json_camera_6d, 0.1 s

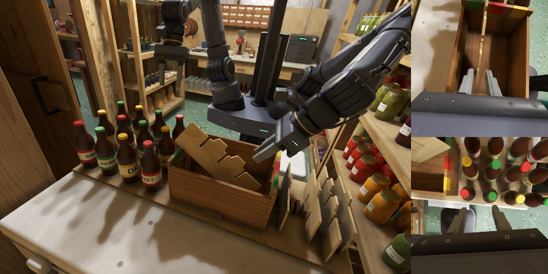R -125 -191 688, -11 96 26, -98 -15 13, 49. L 139 44 504, -58 56 59, 32 -50 80, 23. Base. Camera 500, 5 -84 -53
{"right": {"position": [-0.125, -0.191, 0.688], "rotation": [-0.167, 0.241, -0.956, -0.980, -0.146, 0.134], "gripper": 0.049}, "left": {"position": [0.139, 0.044, 0.504], "rotation": [-0.747, -0.655, -0.113, 0.321, -0.504, 0.802], "gripper": 0.023}, "base": [0.000, 0.000, 0.000]}

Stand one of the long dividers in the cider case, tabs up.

{"right": {"position": [-0.125, -0.191, 0.688], "rotation": [-0.167, 0.241, -0.956, -0.980, -0.146, 0.134], "gripper": 0.049}, "left": {"position": [0.133, 0.045, 0.506], "rotation": [-0.731, -0.676, -0.097, 0.347, -0.490, 0.799], "gripper": 0.023}, "base": [0.000, 0.000, 0.000]}
